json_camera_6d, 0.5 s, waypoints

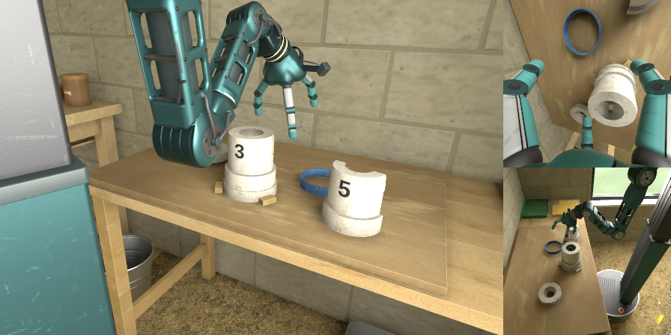R 88 -128 804, 15 76 63, -84 44 -33, 142, tips 0 -79 153, 69 40 153, -69 40 153. Base. Camera 412, 2 -92 -38
{"arm": {"position": [0.088, -0.128, 0.804], "rotation": [0.527, 0.475, -0.705, -0.836, 0.441, -0.328], "gripper": 0.142, "thumb": [0.000, -0.079, 0.153], "index": [0.069, 0.040, 0.153], "middle": [-0.069, 0.040, 0.153]}, "base": [0.000, 0.000, 0.000]}

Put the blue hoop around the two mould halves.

{"arm": {"position": [0.188, -0.028, 0.877], "rotation": [0.413, 0.434, -0.801, -0.905, 0.298, -0.304], "gripper": 0.142, "thumb": [0.000, -0.079, 0.153], "index": [0.068, 0.039, 0.153], "middle": [-0.069, 0.039, 0.153]}, "base": [0.000, 0.000, 0.000]}
